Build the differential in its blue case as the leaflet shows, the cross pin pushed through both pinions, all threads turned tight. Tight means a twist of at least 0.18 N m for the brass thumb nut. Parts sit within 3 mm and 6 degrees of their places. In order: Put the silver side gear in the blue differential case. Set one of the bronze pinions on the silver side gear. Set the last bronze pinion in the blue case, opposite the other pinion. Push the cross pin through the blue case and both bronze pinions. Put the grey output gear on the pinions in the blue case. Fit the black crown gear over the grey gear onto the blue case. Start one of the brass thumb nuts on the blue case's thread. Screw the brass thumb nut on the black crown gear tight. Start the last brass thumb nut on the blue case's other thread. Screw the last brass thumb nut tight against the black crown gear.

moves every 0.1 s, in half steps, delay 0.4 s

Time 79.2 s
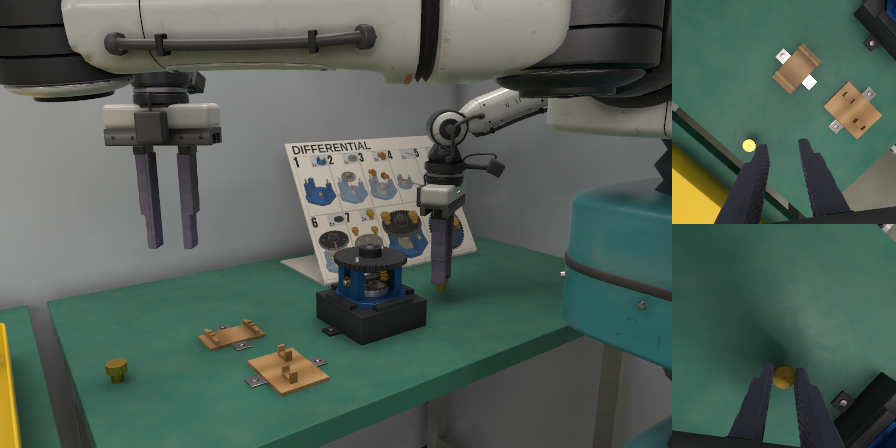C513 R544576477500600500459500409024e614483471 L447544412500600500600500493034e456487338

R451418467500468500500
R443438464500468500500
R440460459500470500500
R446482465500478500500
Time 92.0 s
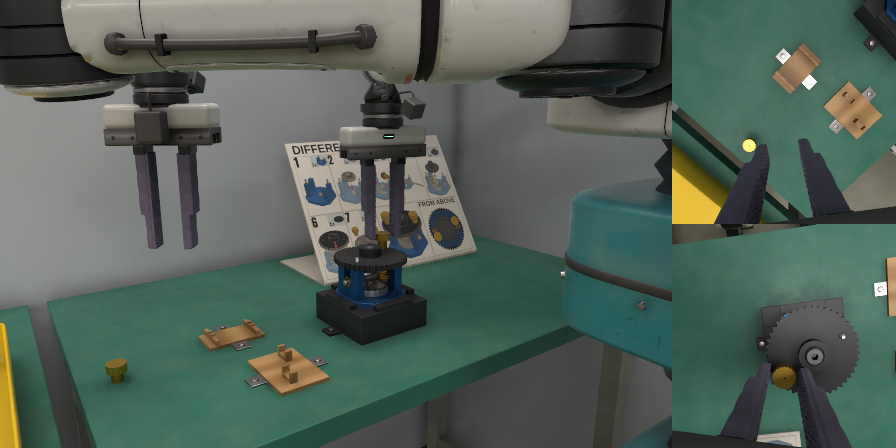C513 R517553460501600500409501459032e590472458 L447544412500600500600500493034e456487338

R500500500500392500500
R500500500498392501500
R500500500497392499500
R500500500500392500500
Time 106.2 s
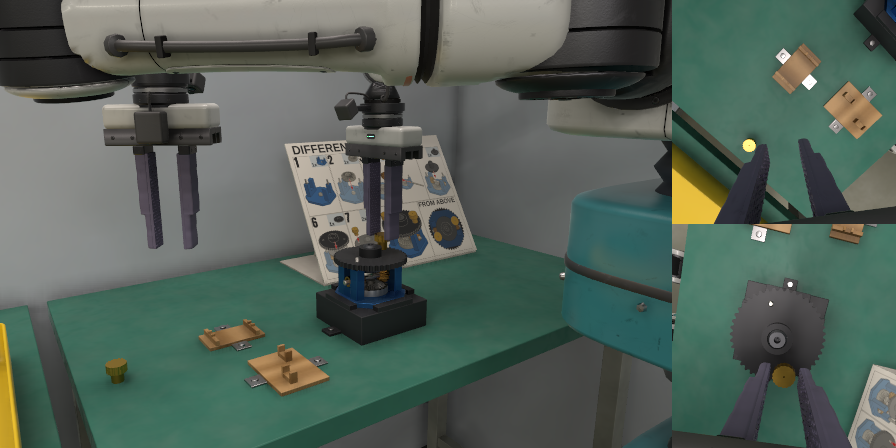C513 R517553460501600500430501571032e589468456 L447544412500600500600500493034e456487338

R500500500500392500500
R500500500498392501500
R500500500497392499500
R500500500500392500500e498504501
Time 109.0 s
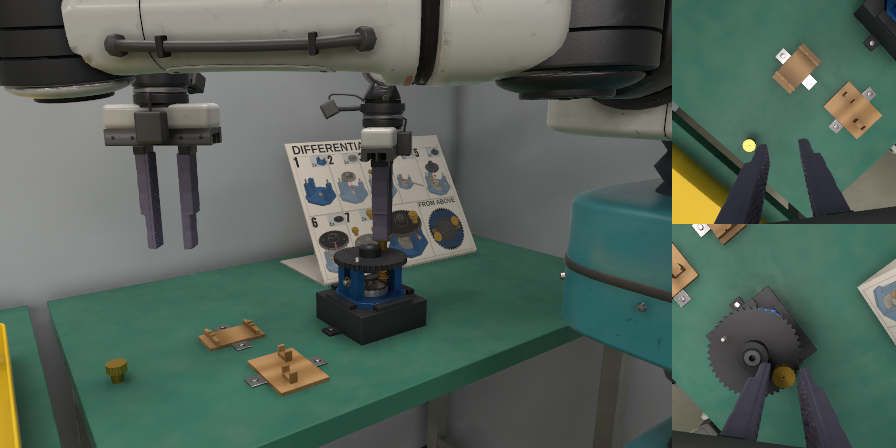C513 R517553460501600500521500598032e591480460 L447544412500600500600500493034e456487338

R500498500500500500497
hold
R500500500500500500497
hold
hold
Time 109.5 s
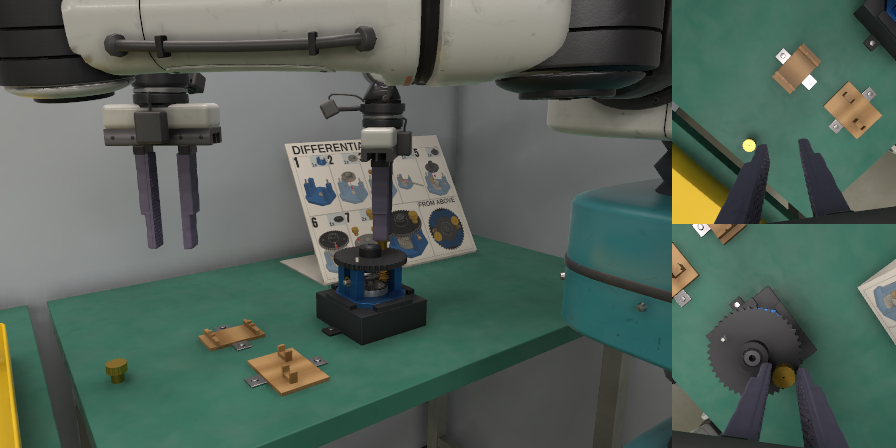C513 R517553460501600500521500598026e591480460 L447544412500600500600500493034e456487338

hold
R500500500500546500490
R500500500502590499490
R500500500502606499490
R500500500500608500500
R500500500500608500500
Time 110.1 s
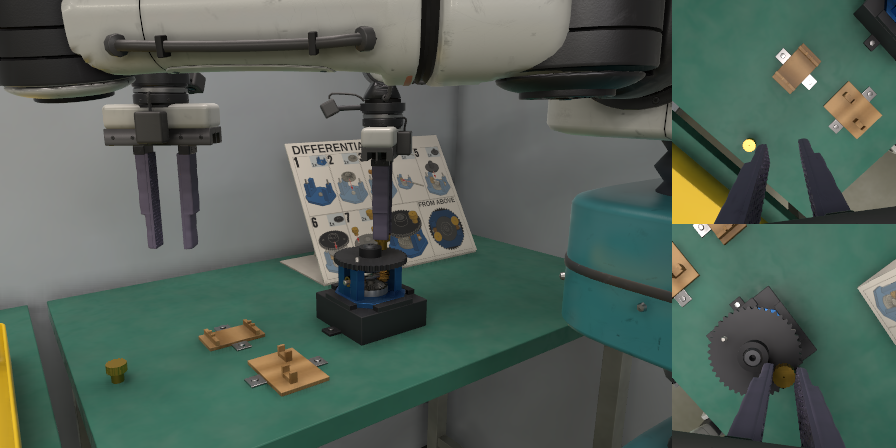C513 R517553460501600500525500597025e591480460 L447544412500600500600500493034e456487338

R500500500502606499500
R500500500502606499500e497488497
R500500500502608499500
R500500500500608500500
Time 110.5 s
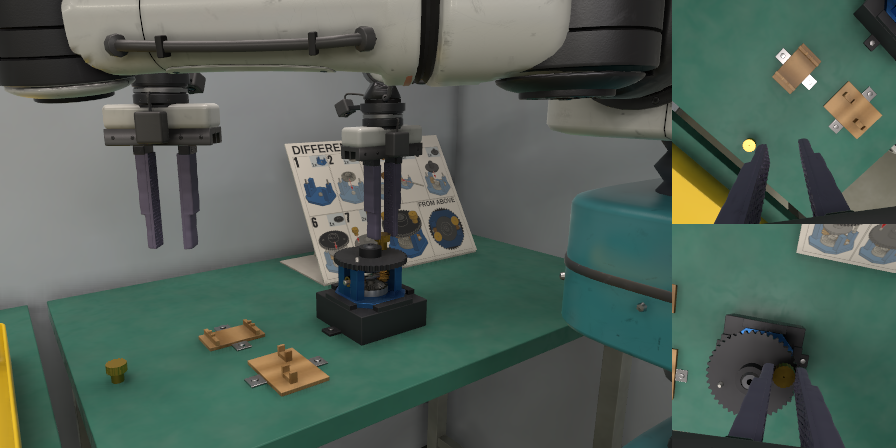C513 R517553460501600500587499550024e591480460 L447544412500600500600500493034e456487338

R500500500500608500500
R500500500500608500500
R500500500502606499500
R500500500502606499500
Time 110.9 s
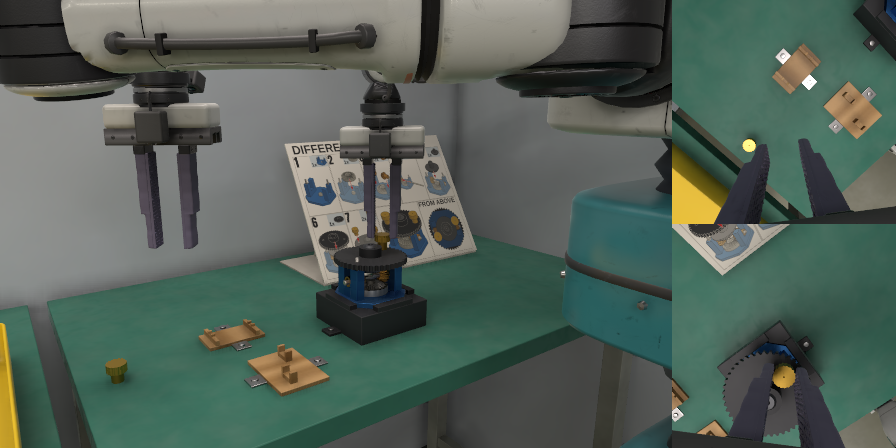C513 R517553460501600500596499472024e591478459 L447544412500600500600500493034e456487338

R500500500502608499500
R500500500502608499500e500486496
R500500500503608501500
R500500500503608501500
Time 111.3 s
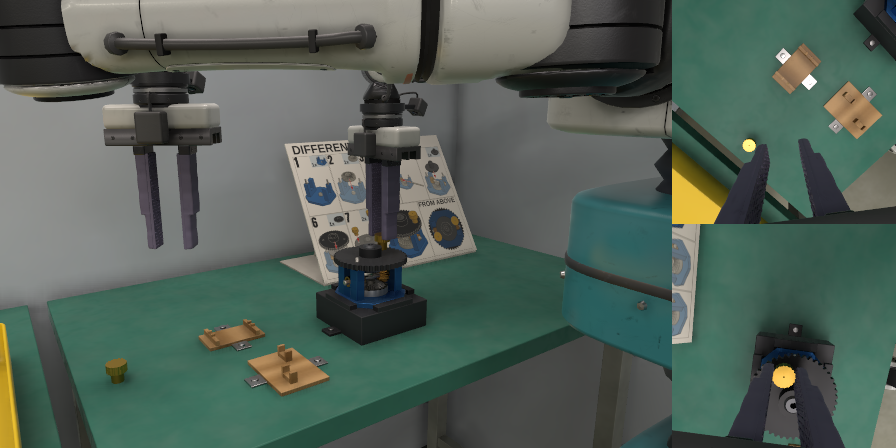C513 R517553460501600500547499412024e590477459 L447544412500600500600500493034e456487338

R500500500502606499500
R500500500502606499500
R500500500502608499500
R500500500502608499500
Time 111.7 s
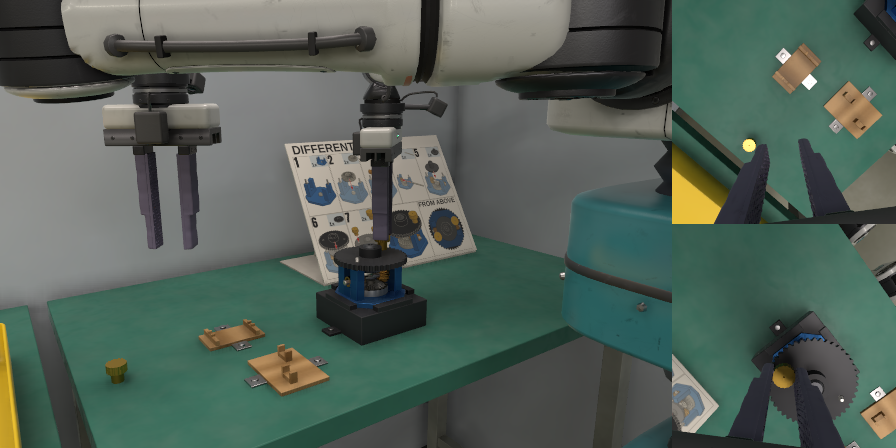C513 R517553460501600500468500405024e590474459 L447544412500600500600500493034e456487338

R500500500502608499500
R500500500502606499500e493484492
R500500500502606499500
R500500500500608500500
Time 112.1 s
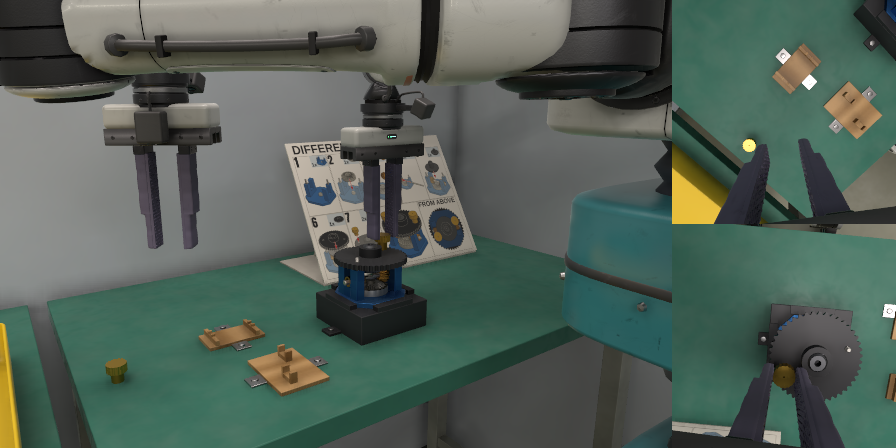C513 R517553460501600500409500458024e590473458 L447544412500600500600500493034e456487338

R500500500500608500500
R500500500500608500500
R500500500502600499500
R500500500501564497500
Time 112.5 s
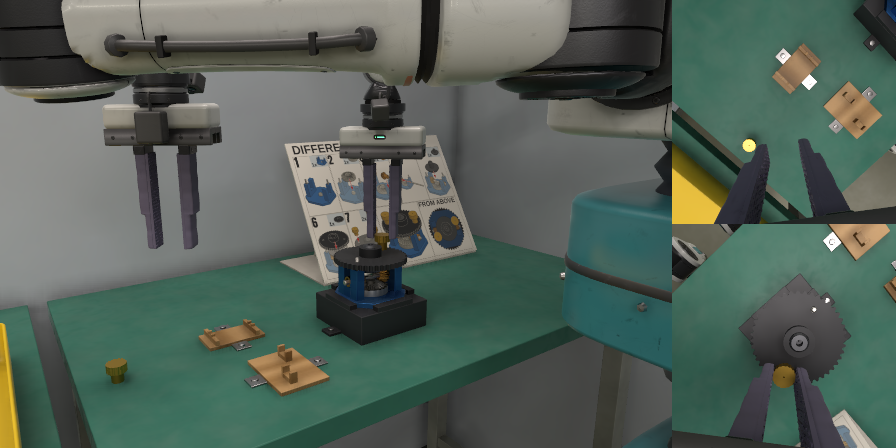C513 R517553460501600500407501536024e589470457 L447544412500600500600500493034e456487338

hold
R500500500500504500500
hold
hold
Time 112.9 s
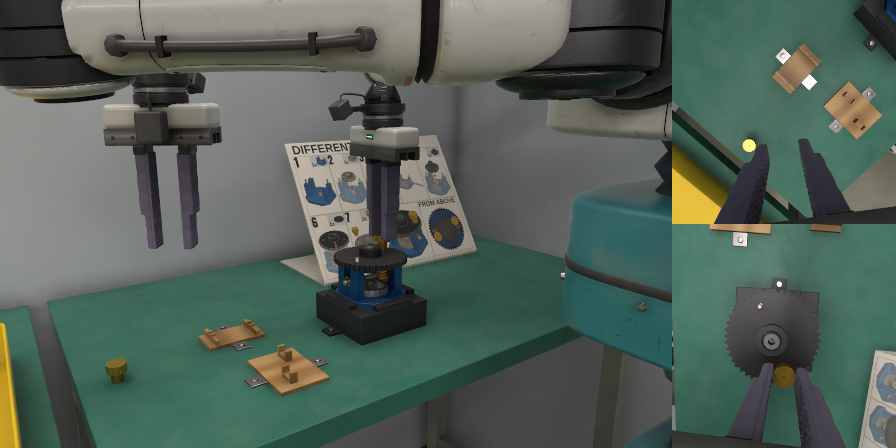C513 R517553460501600500456500590025e589467456 L447544412500600500600500493034e456487338

R500500500500500500510
R500500500500500500508
hold
hold
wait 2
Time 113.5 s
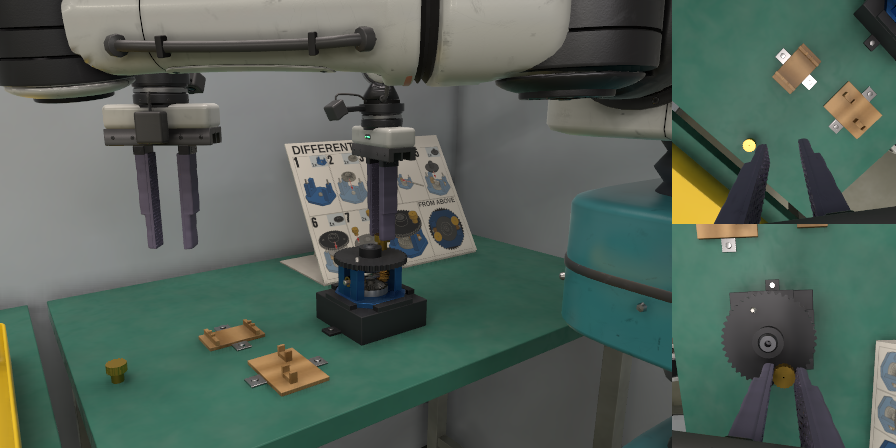C513 R516553460501600500460500592024e588467455 L447544412500600500600500493034e456487338

R500500500500494500500
R500500500498468501500
R501500502498444501500
R501500502500458500500
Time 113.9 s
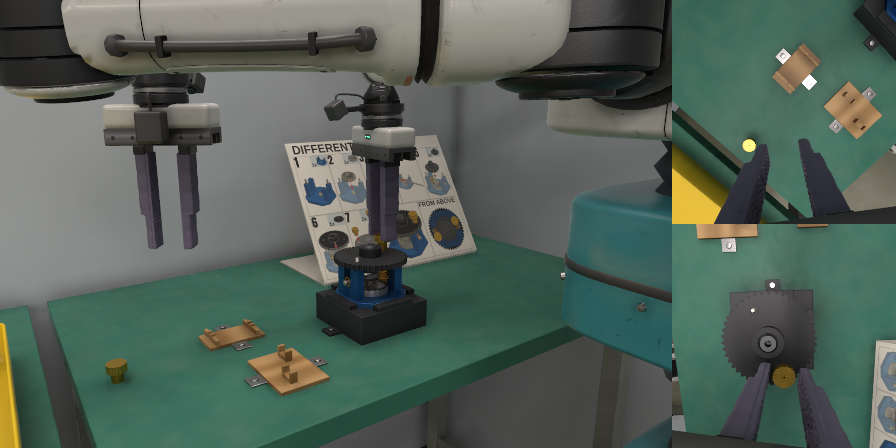C513 R516553460501600500460500592032e588467455 L447544412500600500600500493034e456487338

R500498500500484500500
hold
R500500500500500500497
hold
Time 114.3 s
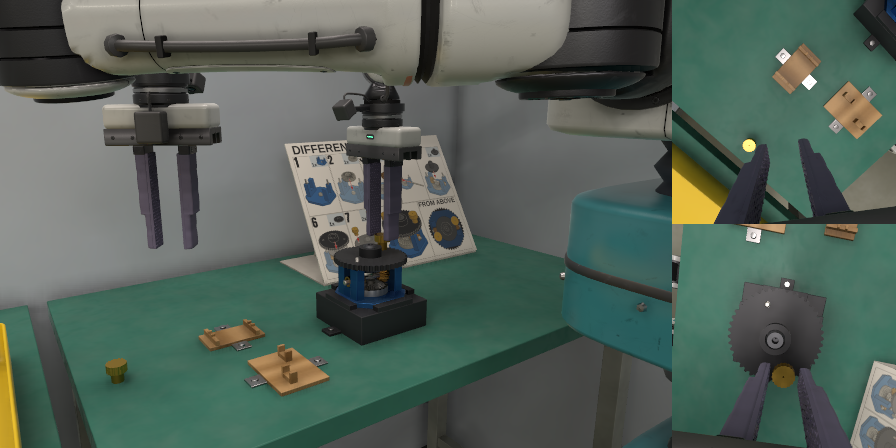C513 R517553460501600500437501578032e589468456 L447544412500600500600500493034e456487338

hold
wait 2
R502500499500502500497
hold
R500500500500500500497
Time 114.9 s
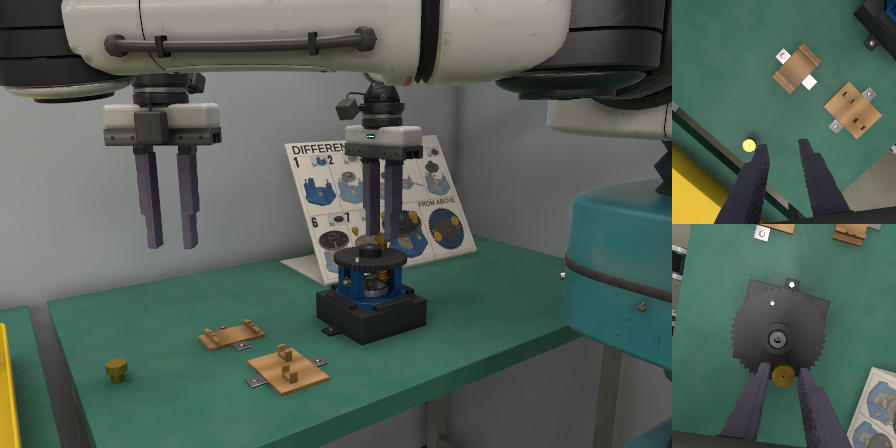C513 R517553460501600500435501576031e589468456 L447544412500600500600500493034e456487338

hold
hold
hold
hold
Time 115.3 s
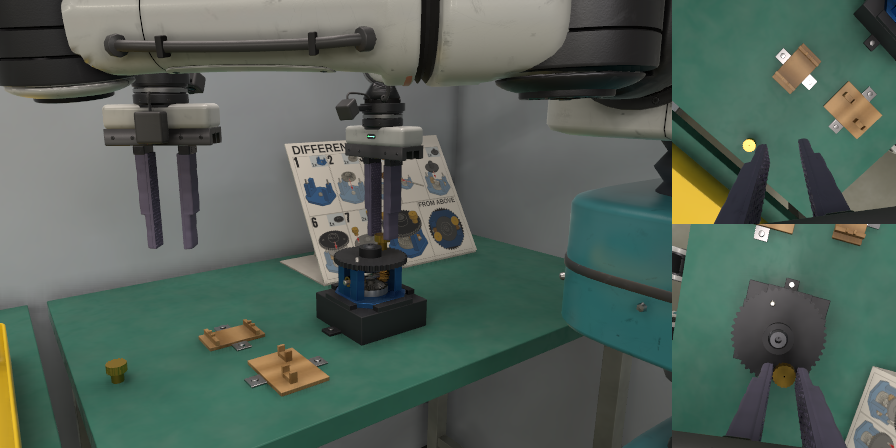C513 R517553460501600500436501577025e589468456 L447544412500600500600500493034e456487338

R500500500500518500490
R500500500500536500490
R500500500500528500490
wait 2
R500500500500520500500
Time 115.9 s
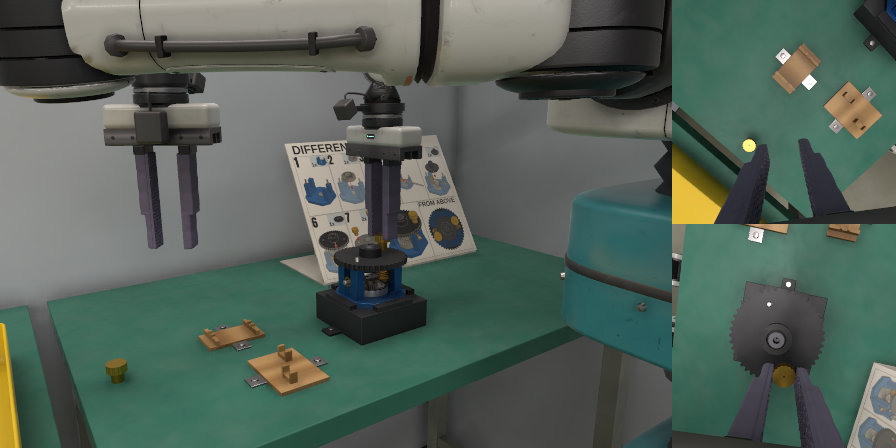C513 R517553460501600500442501582025e589468456 L447544412500600500600500493034e456487338

R500500500500536500500
R500500500500526500500
R500500500500510500500
hold
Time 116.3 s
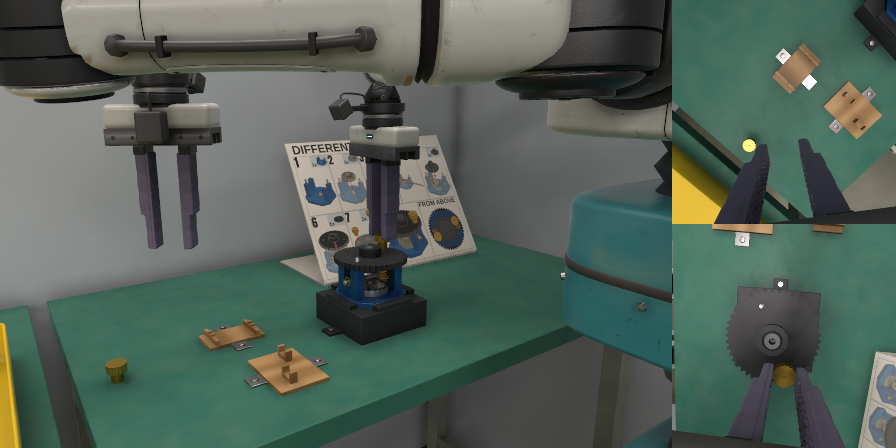C513 R517553460501600500451501587025e589468456 L447544412500600500600500493034e456487338

hold
R500500500500500500510
R500500500500500500508
hold
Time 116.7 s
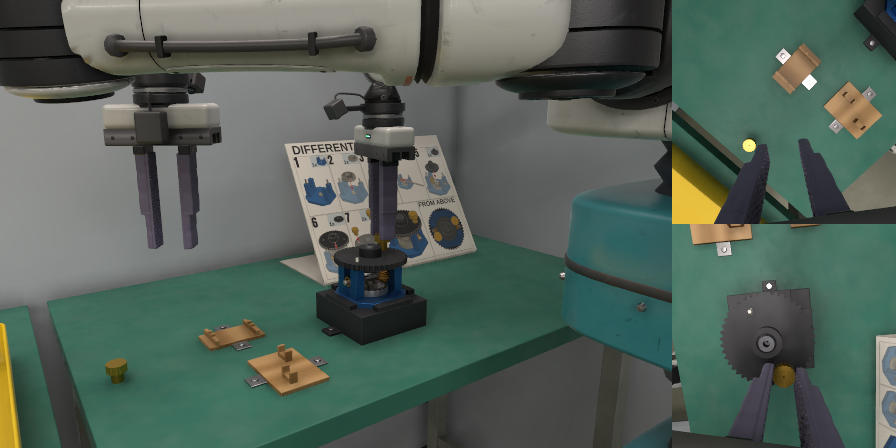C513 R517553460501600500465501594024e589467456 L447544412500600500600500493034e456487338

hold
R500500500500494500500
R500500500500462500500
R500500500500434500500
R500500500500450500500
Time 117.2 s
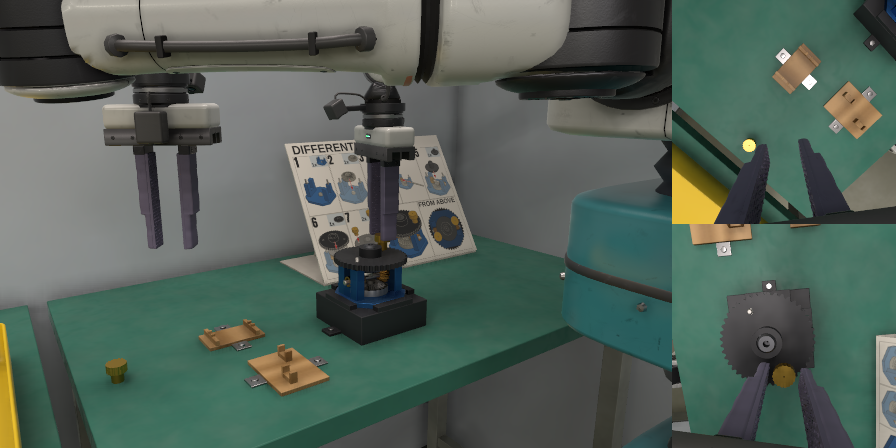C513 R517553460501600500465501594034e589467456 L447544412500600500600500493034e456487338

hold
hold
R500500500500500500497
hold
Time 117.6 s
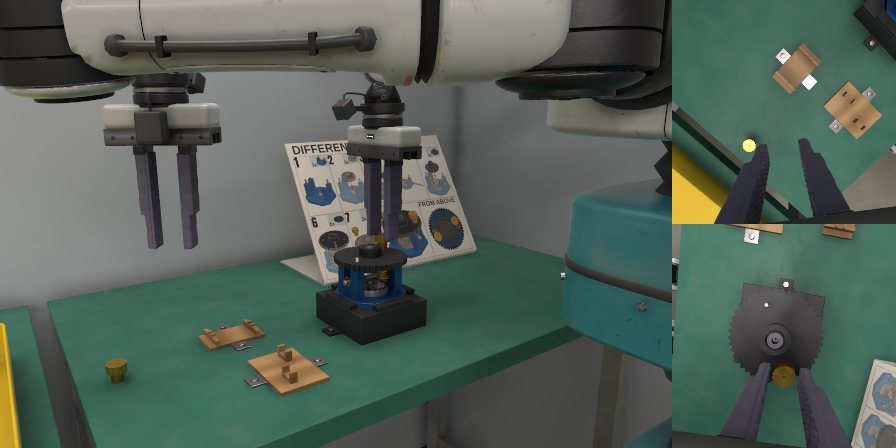C513 R517553460501600500438501579032e589468456 L447544412500600500600500493034e456487338

hold
R500500500500500500497
hold
R500500500500500500497
